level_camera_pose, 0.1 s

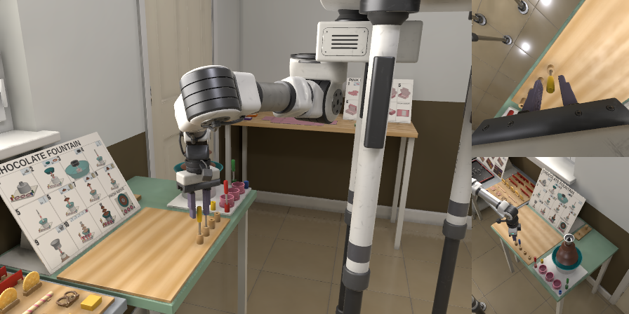R -101 458 980, 1 100 -4, -83 -1 -56, 32. Base. Camera 562, 0 29 96, 100 0 0
R475614495501600496417499444032 B500500500

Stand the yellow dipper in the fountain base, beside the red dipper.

R475615495501600496417498444032
